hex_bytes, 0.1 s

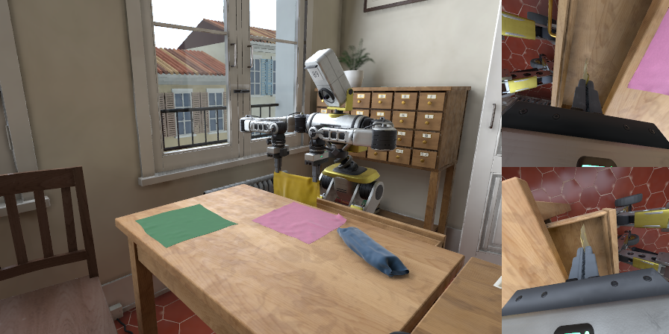R 131 389 1496, 0 100 0, 74 0 67, 2. L 284 388 1328, 0 100 0, -73 0 -68, 2. Base. Camera 1210, 0 24 97, 100 1 0

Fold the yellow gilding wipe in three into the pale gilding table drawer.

7FD80A853800800800F8F7FF7F984E800800800FFF800800800
